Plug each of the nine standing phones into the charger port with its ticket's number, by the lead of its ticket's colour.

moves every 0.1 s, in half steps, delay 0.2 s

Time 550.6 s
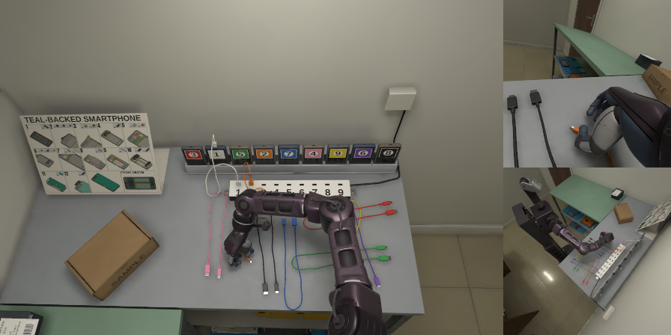C558 R468806352524593472424500435010t514523591i514555592m505537562r492534555l482533550e534750362

R485504486
R487506485e489502499
R493500490
R499490498
R512486511
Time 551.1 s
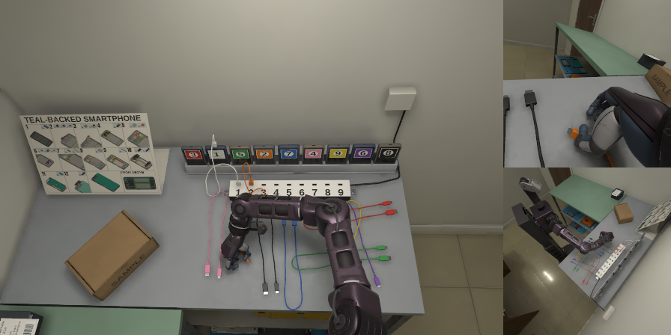C558 R466807350525593472425500434010t515524590i514555592m505537562r492534555l482533550e532752361

R522486523
R527490527
R525490526
R515494516
hold
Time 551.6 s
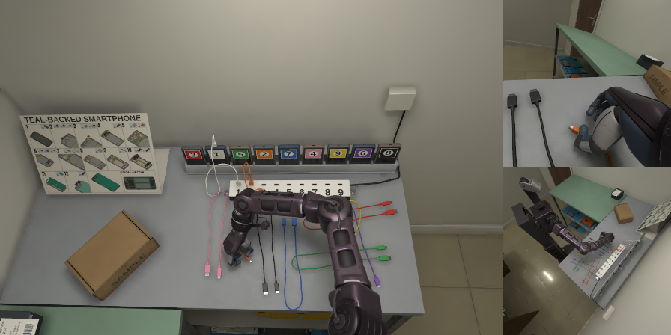C558 R469805353525593472425500434010t514523591i514555592m505537562r492534555l482533550e534749362

hold
hold
R499500496497498497500t500501499i500498499
R499500496493498492500t500504498i501495498m500500499r500500499l500500499e481502500
R499500496488496489500t500501499i500498499m499500500r499500500l500499500e470502499
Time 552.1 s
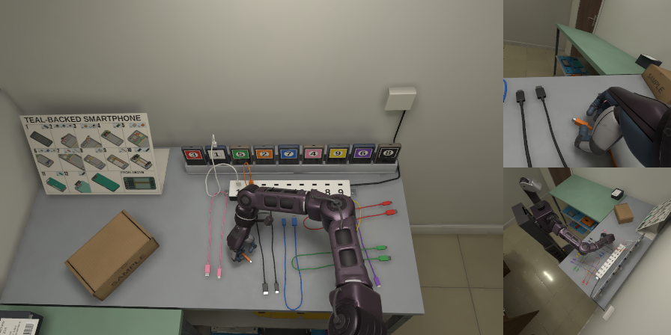C558 R471804356525593472425500434010t514523591i514555592m505537562r492534555l482533550e535749362

R497500497485496486500t500504499i500496499m500500499r500500499l500500499e459482502
R496500495485496486500t500499501i500500501m500500501r500500501l500500501e451466505
R497500497485496486500t500503500i500497499m500500499r500500499l500500499e444456502
R499500496486496488500t500500501i500499500m500500501r500500501l500500501e443456499
R501502496488496487500t500500501i500501501e444460494
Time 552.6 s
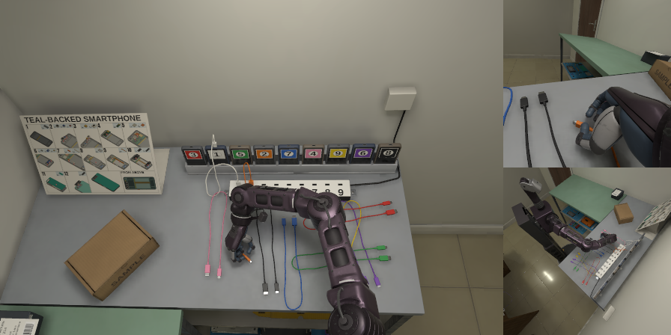C558 R470804355535586463427500432005t514526590i515552591m505537562r492534555l482533550e527746363

R503502495490498488500e435454493
R504506499e447464491
R502512501498500494500
R504522499
R503526497
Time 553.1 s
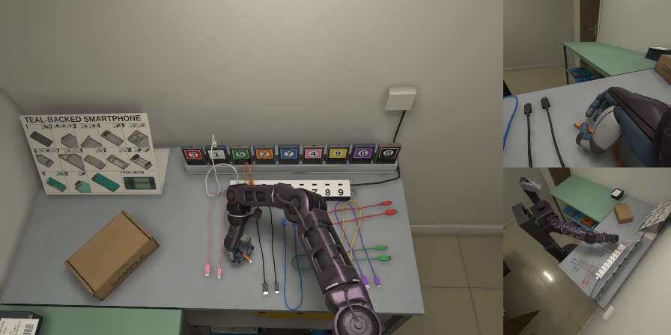C558 R470805354542580457428500430005t514527591i515552592m505537562r492534556l482533550e513735362

R503524497
R503522495
R501516496
R503514497
hold
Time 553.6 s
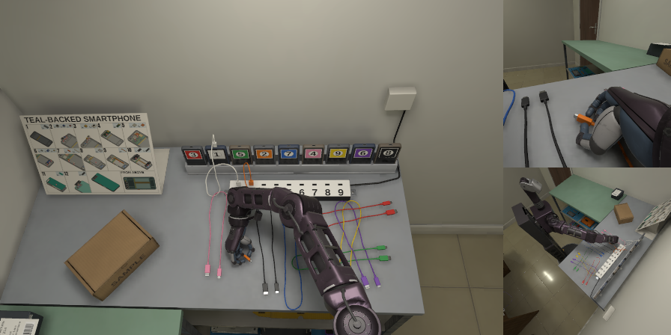C558 R470810354542579456428500430005t514527591i515552592m505537562r492534556l483533550e510738360

hold
R503510497t500505500i500495500
R503506497
Ri501495500
Rt500503500i501495500
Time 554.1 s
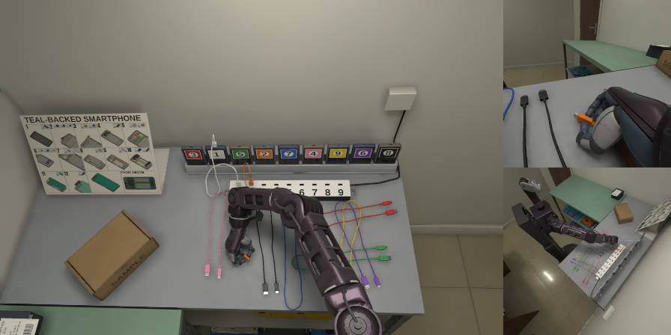C558 R470810355541580457428499430002t515529591i515550592m505537562r492534556l483533550e511739360

Rt500500499i500498499
Rt501504497i501494496m500500498r500500498l500500499
R503502495t501508495i502491494m500500497l500500498
R503496495499502496500t501509496i502491495r500500497
R502494493499514496500m500500497l500500498
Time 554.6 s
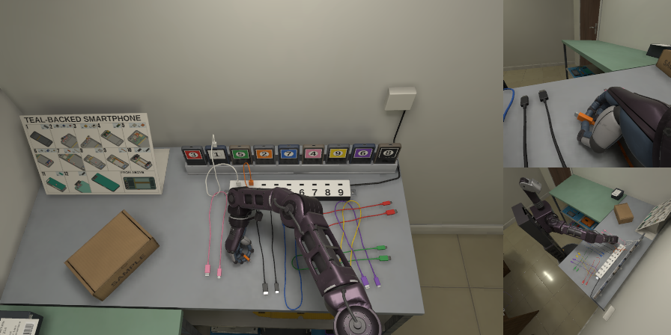C558 R470810354542580457429500430000t515531590i516546591m505537561r492534555l483533549e511739360

R501492489497528497500r500500498
R501494483498536499500t501506497i498495497m500500497r500500498l501501498e557496516
R500496479500538500500t501504498i497497498r500500498e565498515
R500498479500538500500m500500497r500500498l500500498e571502512
R500498481500538500500r500501498l500500498e566502509
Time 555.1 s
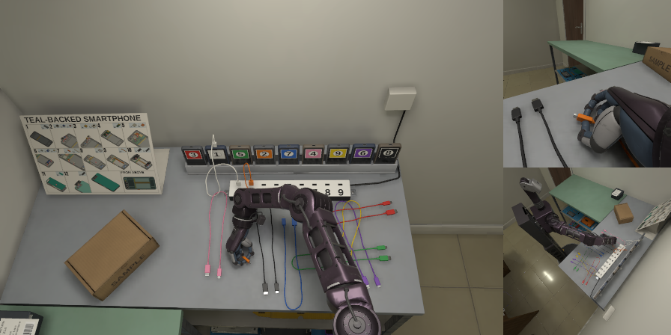C558 R470809352535579449417500444000t514531590i518546592m505537557r492534552l483533546e517737362

R500498481500538500500l500501499e559498507
R500498481500538500500e556496504
R498498480500538500500e557498501
R500500479500538500500e554496500
R498498480501538502500
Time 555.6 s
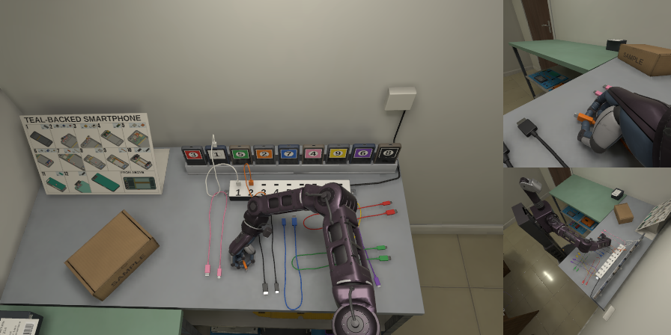C558 R469809348517579441404501473000t514531590i516546591m505537555r492534549l482534544e533737365

R499498482501538502500
R500500481500538500500
R500500479500538500500
R500500479500538500500
R498500480500536500500
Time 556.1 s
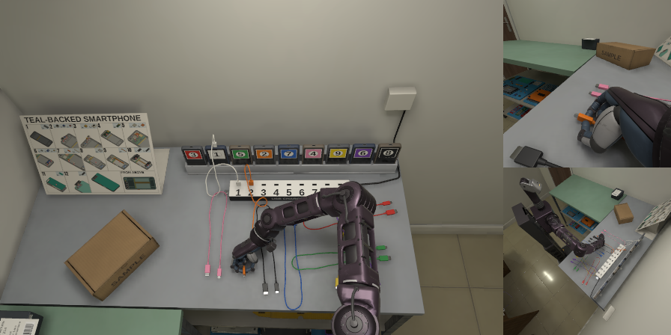C558 R468809343497579439400500505000t514531590i516546591m505537555r492534549l482534544e544735364

R500500481502536499500
R499500482502536499500
R498500486501524502500
R497502490
R498502494499502498500
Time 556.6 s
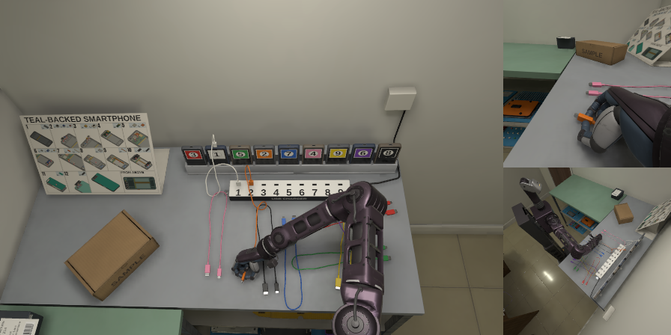C558 R467809339479579443406500535000t514531590i516546591m505537555r492534549l482534544e550734363

hold
Rt501505498i501495498m500501500r500501499
Ri501494497m500501499l500500499
Rt501507497i501493497r500501498
Rt501505497i501495497r500500499
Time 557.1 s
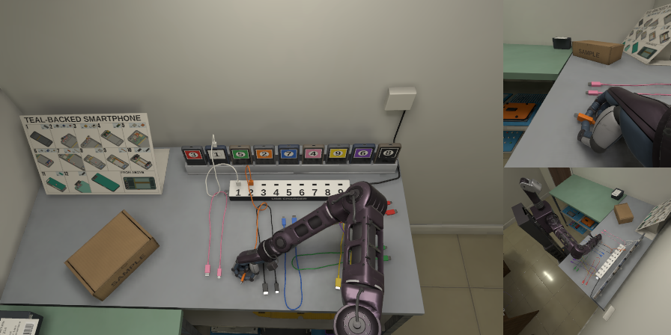C558 R467810339478579443407500537000t514531590i516546592m505537554r492535549l483534544e550734363

Rt500500499i500501499m500500502r500499502l500500501
Rt500495500i499507499m500499506r500499503l500499505
Rt500493500i499509500m500499507r500499507
Rt500493500i499508500r500499506l500499504
Rt500496500m500499503r499500505l499499503
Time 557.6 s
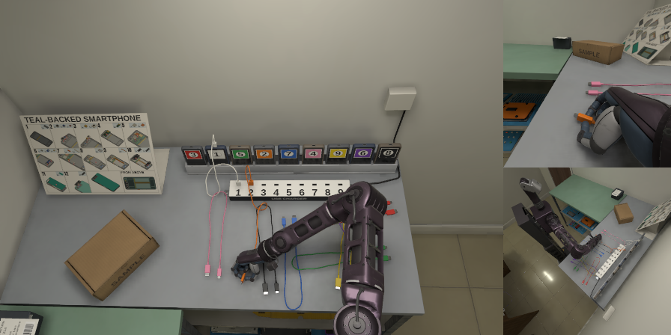C558 R467810339478579443407500536003t514528590i515550591m505537558r492534550l483533545e550734363

Rt500499500i500501500m500500502r499500504l499499503
Rl499500504
Rr500501503
Rl499501504
hold
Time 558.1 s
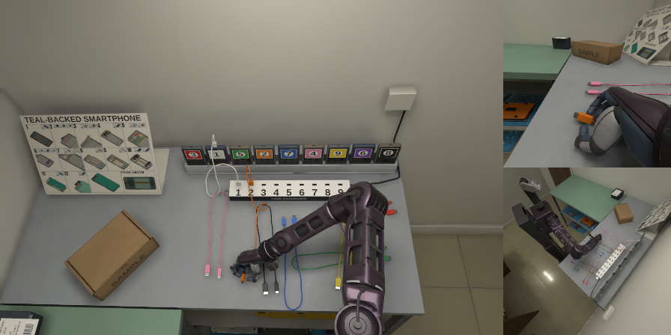C558 R468810339477579444407499537010t514523590i515555591m505536562r491533556l482532550e550734363

Rr500501501
hold
Rr500501500l499501501
hold
hold
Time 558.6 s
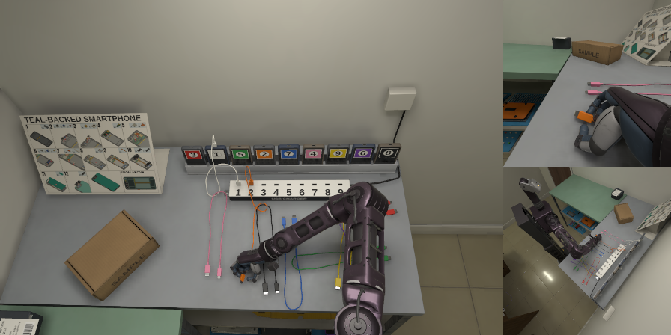C558 R468810339477580444407499537010t514524590i515555591m505536562r491534557l482532552e550734363

R494492494r501501500l500501500
R496486493499498498500e502492499
R496480493r500500499e508490500
R500480492501500498500e510492499
R501484489505500496500l500500499
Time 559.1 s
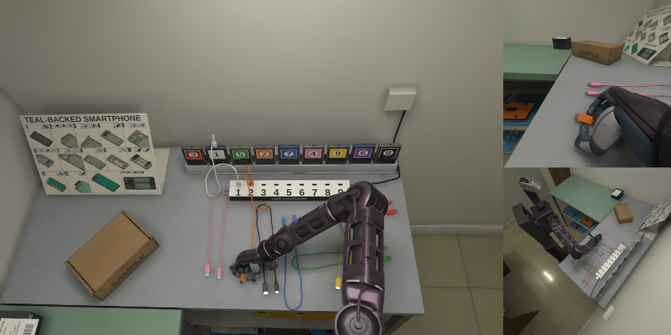C558 R467809339478580444407500537010t514524590i515555591m505536562r492535556l482533551e550734363

R501490491511500495500
R500494494515500493500
R501494496517502495500l501499499
R503494495519502494500
R503494497521500494500
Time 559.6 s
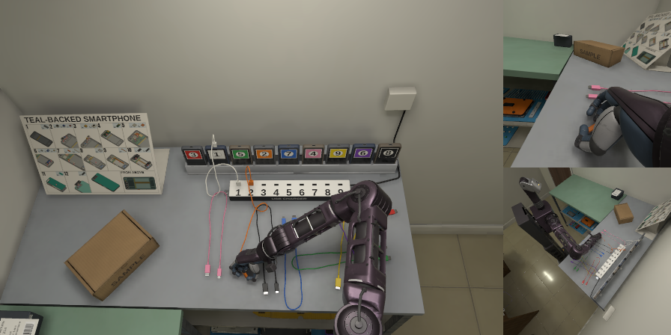C558 R468806339481584450407501536010t514524590i515555591m505536562r492534556l482533550e552732363

R503494497519500492500
R503494497517500493500
R503496495513500494500
R501498498
R501500498504500499500
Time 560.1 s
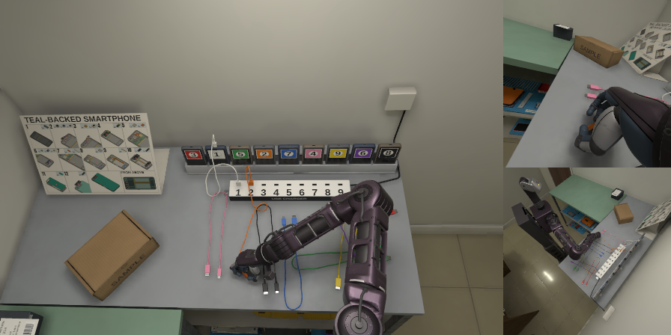C558 R469805339486592463407500537010t514524590i515555591m505536562r492534555l482533550e553732363

R499500498
hold
hold
B506501501
B519504503
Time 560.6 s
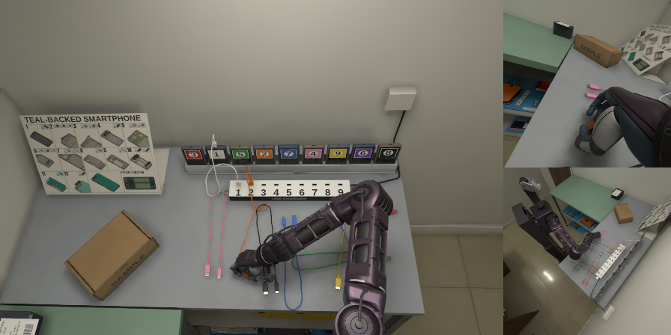C558 R469804339486593465407500537010t514524590i515555591m505536562r492534555l482533550e553732363

B532507504
B536509505
B528507504
hold
hold
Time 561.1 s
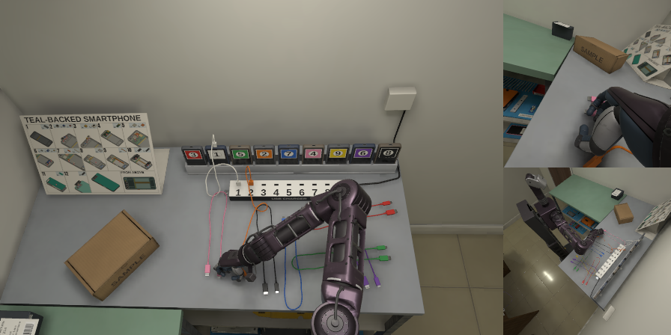C558 R454805339487593465407501535010t514524590i515555591m505536562r492534555l482533550e541732364

hold
hold
hold
hold
hold
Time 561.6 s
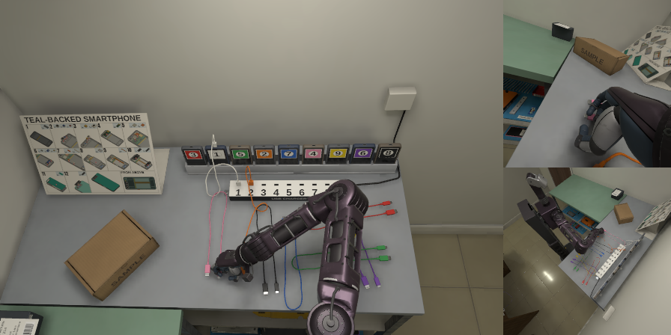C558 R454804339487593465407500535010t514524590i515555591m505536562r492534555l482533550e538732364

hold
R502496499502498506500
R504494501502496512500
R509488501502492520500
R513486502504488526500
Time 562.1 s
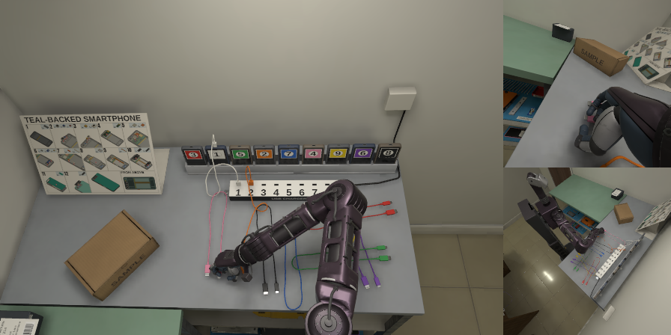C558 R454804339485593466406498535010t514524590i515555591m505536562r492534555l482533550e538732364

R514484504506482532500
R516488504504478532500
R518490503502472529500
R518492503501468525500
R518494505502466520500
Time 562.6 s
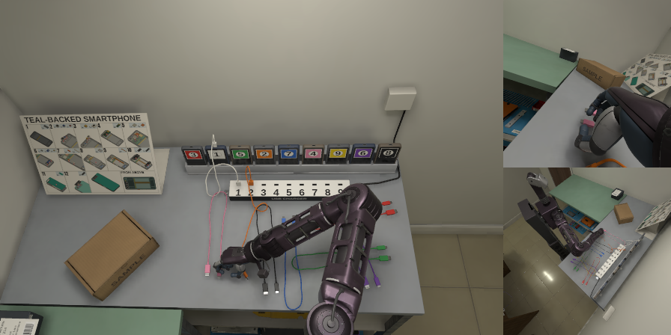C558 R456801340468588465406475522010t514524590i515555591m505536562r492534555l482533550e546733361

R517496507503464516500
R516498505503462510500e484486509
R516498505506460505500e475478514
R516500504506462498500e474482512
R516502504508462491500e476492510
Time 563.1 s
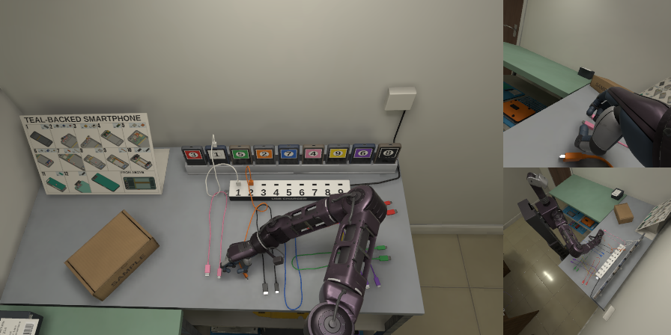C558 R461800341468585457408462493010t514524590i515555591m505536562r492534555l482533550e549733360

R516504504507464483500
R516506505510466478500
R514508506513472475500
R514510504515476473500
R513512502514480471500
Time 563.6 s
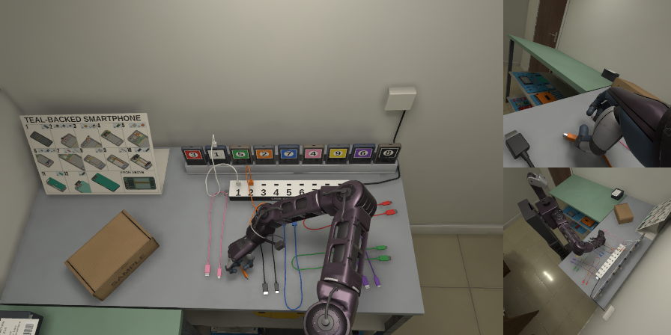C558 R466801343491590456411473463010t514524590i515555591m505536562r492534555l482533550e543731363

R511514503514482471500
R507514504512488478500
R505508503510494484500
R504504499506498492500
R501500498
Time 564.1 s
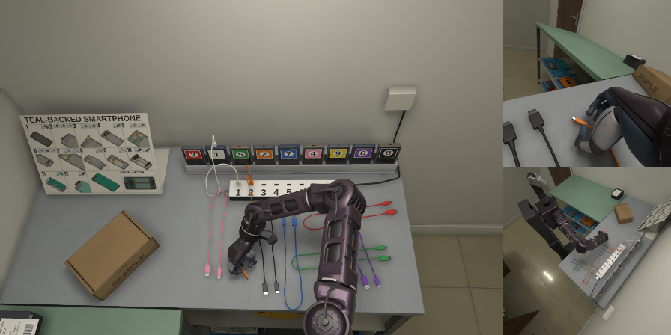C558 R470804344517593467414497448010t514524590i515555591m505536562r492534555l482533550e537732364

hold
hold
R505506496499500498500
R513512496
R514514498
R511512501
